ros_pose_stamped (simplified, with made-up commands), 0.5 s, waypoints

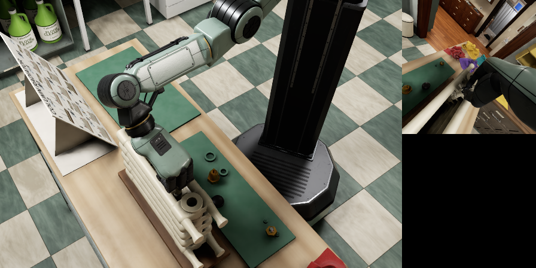R 757 -183 261, 0 0 -100, 34 94 0, 0, tips 21 48 144, 21 74 148, 8 52 86, -14 48 76. Base. Camera 1227 76 1126, -56 -23 -79, -38 93 0
pose: {position: {x: 0.7573, y: -0.1832, z: 0.2606}, orientation: {x: 0.171, y: 0.985, z: 0.002, w: 0.000}}
gripper: {position: 0.0000}
thumb: {thumb_x: 0.0208, thumb_y: 0.0477, thumb_z: 0.1437}
index: {index_x: 0.0214, index_y: 0.0735, index_z: 0.1476}
middle: {middle_x: 0.0078, middle_y: 0.0522, middle_z: 0.0862}
ring: {ring_x: -0.0135, ring_y: 0.0485, ring_z: 0.0765}
base: {forward: 0.0000, left: 0.0000, turn_left: 0.000}

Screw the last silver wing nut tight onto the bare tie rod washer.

pose: {position: {x: 0.7552, y: -0.1790, z: 0.2615}, orientation: {x: 0.147, y: 0.989, z: 0.000, w: 0.001}}
thumb: {thumb_x: 0.0239, thumb_y: 0.0727, thumb_z: 0.1334}
index: {index_x: 0.0269, index_y: 0.0418, index_z: 0.1344}
middle: {middle_x: 0.0079, middle_y: 0.0522, middle_z: 0.0783}
ring: {ring_x: -0.0135, ring_y: 0.0495, ring_z: 0.0703}
base: {forward: 0.0000, left: 0.0000, turn_left: -0.001}
